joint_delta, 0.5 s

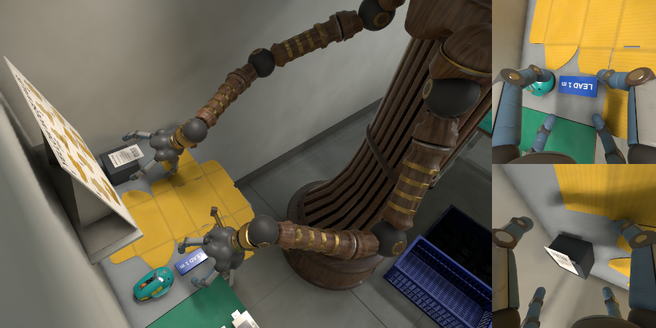R joints 5 64 -79 61 16 -78 -4, 947 -4 891, 65 -29 -70, 42 91 2, 190, tips 0 -105 179, 101 2 180, 0 105 179, -105 0 179. L joints 69 31 -63 100 38 -76 78, 770 409 855, 59 -17 -79, -27 -96 0, 116, tips 0 68 179, 68 0 179, 0 -67 179, -66 0 178. Torso joints 353. Base. Camera 752 856 1808, -14 -65 -75, -99 14 6

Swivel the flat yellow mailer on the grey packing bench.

R553470483616478435515499t500501500i514496495m500500500r500500500 L506498501499503500491501t500500500i500500500m500500500r494499501 B500500500
